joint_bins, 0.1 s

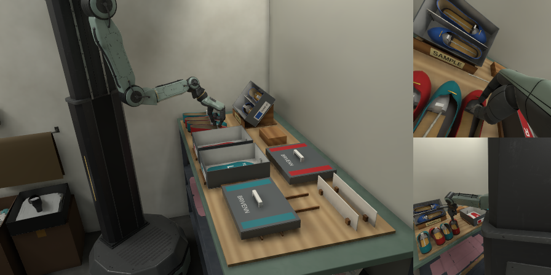R joints -79 5 87 -27 -66 50, 252 492 82, 0 1 -100, 83 56 0, 5, tips 20 40 149, 21 73 151, 8 54 87, -13 49 79. Torso joints 824. Base. Camera 1367 -787 767, -62 66 -41, 75 66 -7

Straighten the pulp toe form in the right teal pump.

124 129 132 128 123 128 10 128 128 128 128 128 128 128 128 128 128 128 128 128 128 128 128
